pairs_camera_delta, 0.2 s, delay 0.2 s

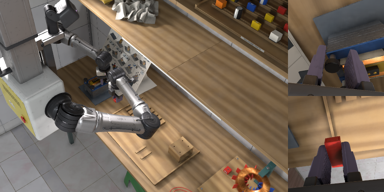R -146 11 1851, -3 66 75, 63 59 -50, 20. L -231 -90 1996, -3 66 75, -99 10 -13, 32. Base. Camera 1544, 3 -67 -74

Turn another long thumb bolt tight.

R: position x=-1 y=+0 z=+0 grip=-19 | L: position x=-3 y=-26 z=+23 rotation rx=-0.2 ry=-0.1 rz=+0.3 | base forward=-1 left=+0 turn_left=+0.0
